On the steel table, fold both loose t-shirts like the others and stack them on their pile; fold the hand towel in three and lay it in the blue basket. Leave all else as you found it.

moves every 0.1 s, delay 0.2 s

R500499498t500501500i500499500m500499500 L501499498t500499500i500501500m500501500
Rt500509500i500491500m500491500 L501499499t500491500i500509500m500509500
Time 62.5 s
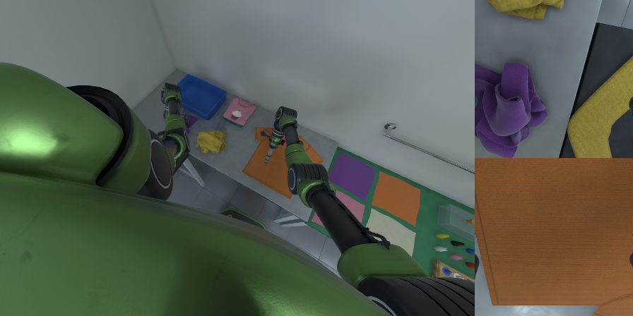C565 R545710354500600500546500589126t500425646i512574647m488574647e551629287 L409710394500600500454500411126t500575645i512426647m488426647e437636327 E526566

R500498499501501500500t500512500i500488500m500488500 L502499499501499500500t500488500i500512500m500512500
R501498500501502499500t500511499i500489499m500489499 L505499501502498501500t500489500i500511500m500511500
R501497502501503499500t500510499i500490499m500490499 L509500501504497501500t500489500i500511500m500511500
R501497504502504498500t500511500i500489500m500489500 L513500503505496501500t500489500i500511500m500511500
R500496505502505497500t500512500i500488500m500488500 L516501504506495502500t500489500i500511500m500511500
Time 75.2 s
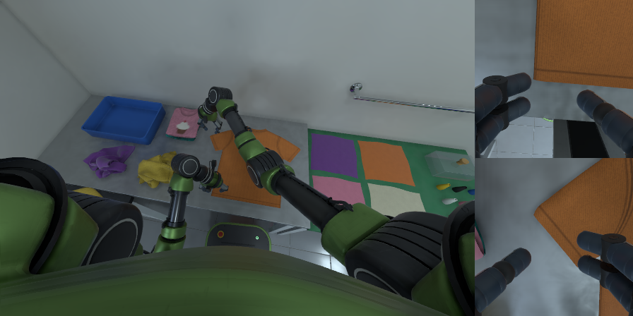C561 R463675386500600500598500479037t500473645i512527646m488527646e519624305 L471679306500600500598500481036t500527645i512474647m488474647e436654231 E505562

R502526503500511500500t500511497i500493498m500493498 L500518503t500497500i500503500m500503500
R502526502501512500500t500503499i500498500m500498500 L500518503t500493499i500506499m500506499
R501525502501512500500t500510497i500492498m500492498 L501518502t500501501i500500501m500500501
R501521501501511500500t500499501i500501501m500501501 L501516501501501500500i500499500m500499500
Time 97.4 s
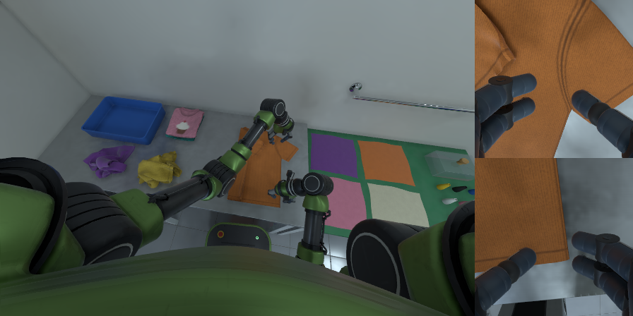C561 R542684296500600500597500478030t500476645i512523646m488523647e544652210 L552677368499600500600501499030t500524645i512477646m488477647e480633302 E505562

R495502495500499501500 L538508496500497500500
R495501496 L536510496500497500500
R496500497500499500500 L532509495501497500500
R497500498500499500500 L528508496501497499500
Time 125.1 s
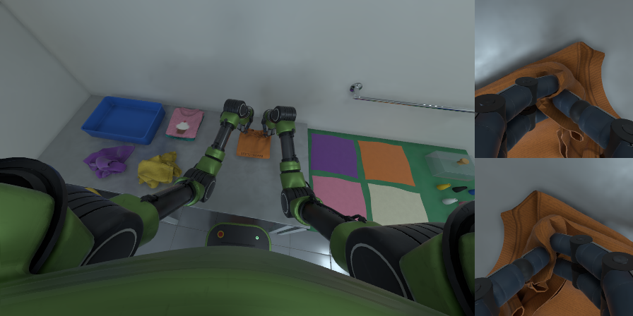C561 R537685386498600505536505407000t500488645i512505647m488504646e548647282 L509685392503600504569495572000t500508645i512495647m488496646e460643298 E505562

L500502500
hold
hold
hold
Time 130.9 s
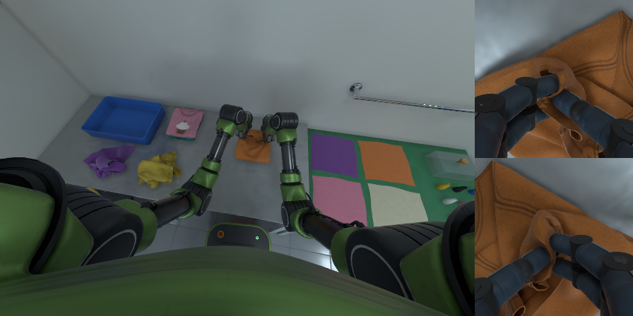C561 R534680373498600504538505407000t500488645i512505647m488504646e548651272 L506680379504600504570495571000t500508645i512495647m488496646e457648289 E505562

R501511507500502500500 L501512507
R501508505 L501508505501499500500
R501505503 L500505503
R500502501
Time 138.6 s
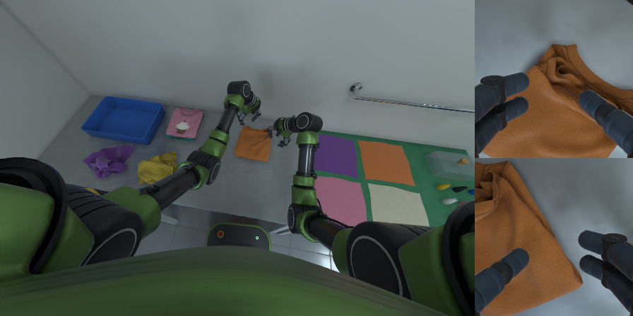C561 R545674365493599514578514439042t500470645i512529647m488529646e553653266 L513673398492599508597506526042t500530645i512471647m488471647e466632311 E505562

R485505481502486502500 L519502492502512503500
R484506482502486502500 L521502492502512503500
R484506484502487501500 L524504491502512503500
R484506486502489501500 L525504491501512503500
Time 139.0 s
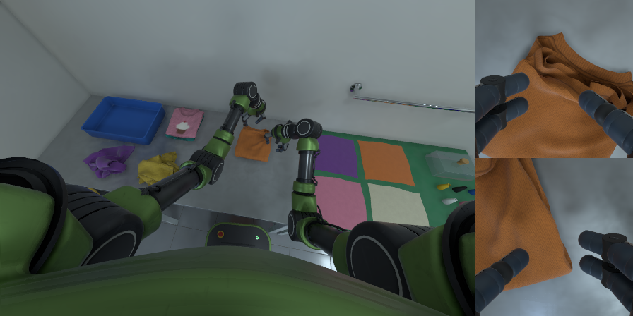C561 R540676359489598515587517454042t500470645i512529647m488529646e552655261 L518674395489599511599510511042t500530645i512471647m488471647e469631311 E505562

R486505489502491501500 L528505491501512503500
R489503492502493501500 L528505492502512503500
R492502494501495500500 L529505492502512503500
R494501496 L527505493502511503500
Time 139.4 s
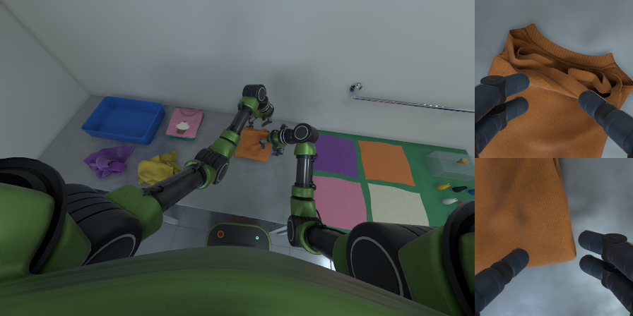C561 R535678355486598516592519466042t500470645i512529647m488529646e551655258 L527676393487598514599513497042t500530645i512471647m488471647e475628311 E505562

R496500497500498500500 L525504494501509502500
R498500498 L522504494501508502500
L518503495501506502500
L514502496501505501500
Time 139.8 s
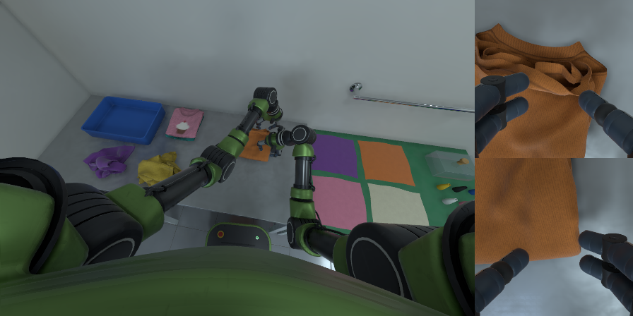C561 R533679354486598516593519469042t500470645i512529647m488529646e551655258 L536678391486597518598517486042t500530645i512471647m488471647e479626311 E505562

L510502497
L507501498500502500500
L503500498
L501499498500501500500
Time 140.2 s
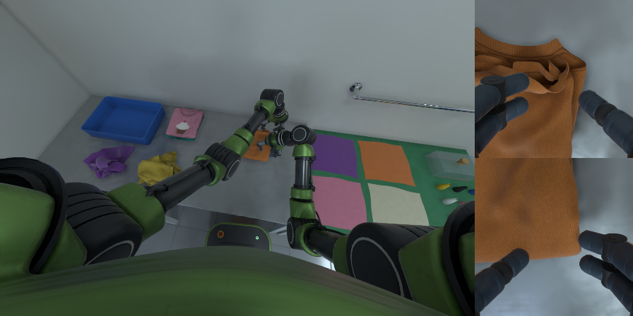C561 R533679353485598516593519470042t500470645i512529647m488529646e551655258 L542679390485597519596519480042t500530645i512471647m488471647e483623312 E505562

hold
hold
hold
hold
hold
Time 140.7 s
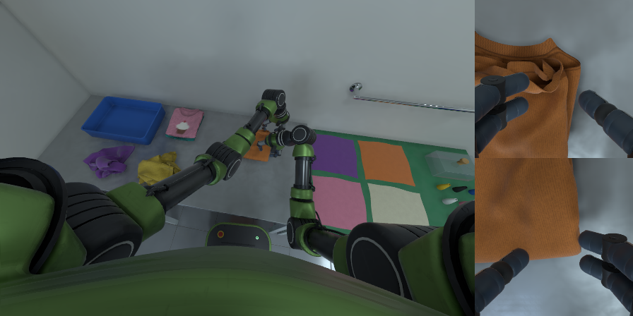C561 R533679354485598516593519470042t500470645i512529647m488529646e551655258 L542679389485597519596519479042t500530645i512471647m488471647e483622312 E505562

L498499499
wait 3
R499499498 L498500497
R498500496 L498501495
R497500492 L497504491
R496501488 L497506487
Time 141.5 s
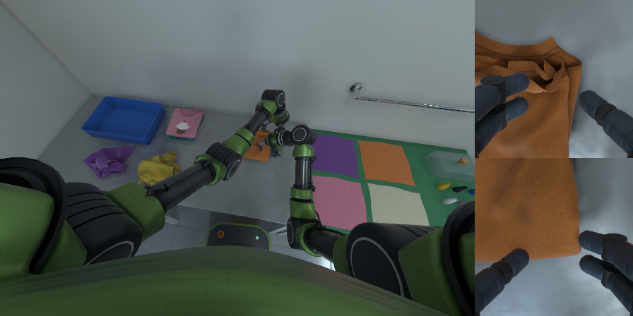C561 R533679353485598516593519470042t500470645i512529647m488529646e551656257 L542679389485597519596519479042t500530645i512471647m488471647e482623311 E505562

R496502487 L496509485
R496503488 L496512486
R497503492 L497514491
R498504496 L498516495
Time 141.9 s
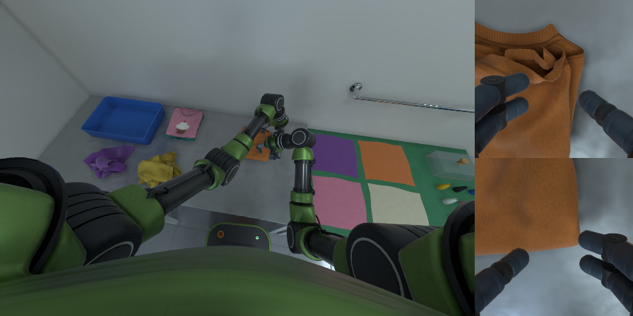C561 R532679350485598516593519470042t500470645i512529647m488529646e551656254 L541682385485597519596519479042t500530645i512471647m488471647e481628308 E505562

R499505499 L499516499
R500505500 L499516500
R500506501 L500511502
R500507503 L500507503
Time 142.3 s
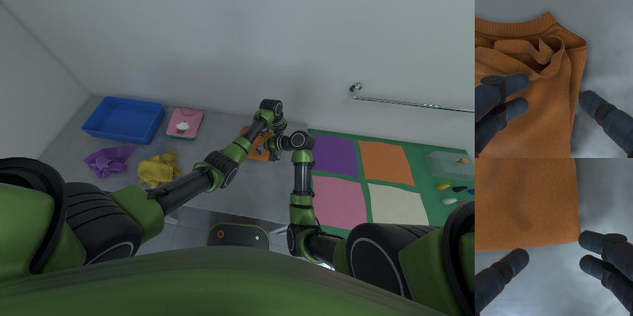C561 R532681349485598516593519470042t500470645i512529647m488529646e551656253 L541688384485597519596519479042t500530645i512471647m488471647e480628307 E505562

R501508505 L501503505
R501509508 L501502507
R501510508 L501501508
R501511508 L501501509
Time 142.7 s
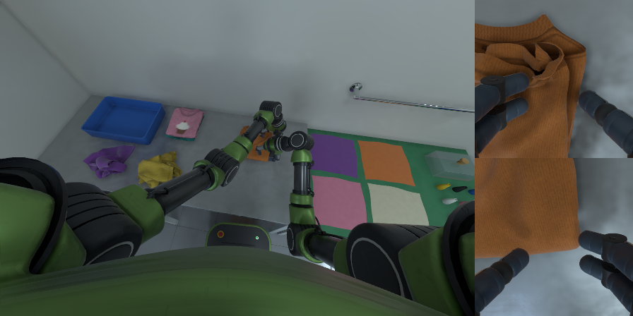C561 R532684351485598516593519470042t500470645i512529647m488529646e551656254 L541690386485597519596519479042t500530645i512471647m488471647e481626309 E505562

R501512506 L501501507
R501513504 L500502504
R500513501 L500503502
R499512500 L499504501
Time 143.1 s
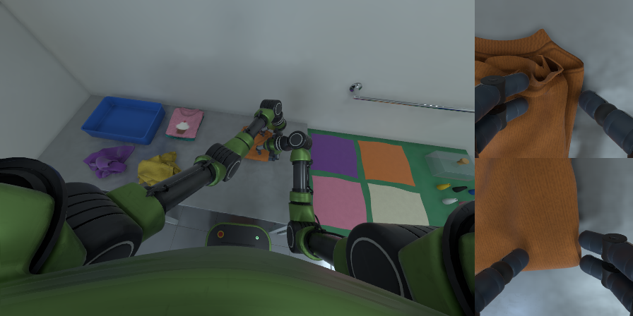C561 R533688353485598516593519470042t500470645i512529647m488529646e551656255 L542691388485597519596519479042t500530645i512471647m488471647e483623311 E505562

R499509499 L499503500
R499506499 L499502499
hold
hold
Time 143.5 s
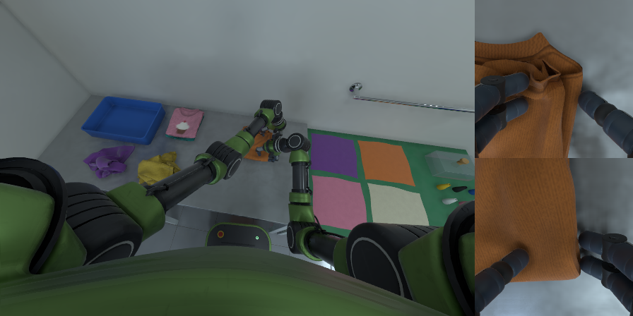C561 R533692354485598516593519470042t500470645i512529647m488529646e551656254 L542692389485597519596519479041t500529645i512471647m488471647e483622312 E505562

R498501500t500504501i500495500m500497501 L498502499t500497501i500504500m500504500
R497501500m500496501 L496502500t500496501i500505500m500505500
R496501500t500505500i500494500 L495502500t500496500i500505500m500505500
R495501500t500506499i500494499m500495500 L494502500t500495500i500505500m500505500
R495501500t500506500i500494500m500495500 L494502500t500495500i500505500m500505500
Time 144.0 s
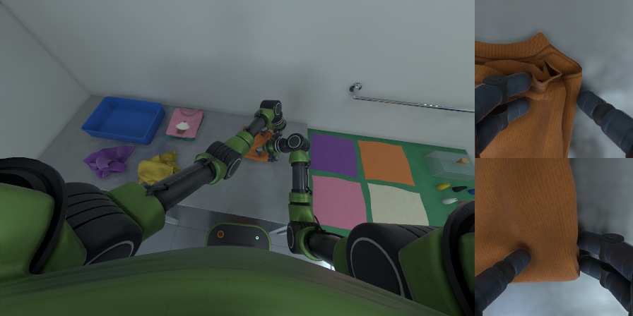C561 R533692354486598516593519470036t500473646i512525647m488526646e551656255 L542692389486597519596519479035t500526646i512474647m488474647e483622313 E505562

R495501500t500505500i500495500m500495500 L494502500t500495500i500505500m500505500
R495501500t500505500i500495500m500496500 L494502499t500495500i500505500m500505500
R495501500t500506500i500495500m500496500 L494501499t500495500i500505500m500505500
R495501500t500506500i500495500m500496500 L494501499t500496500i500505500m500505500
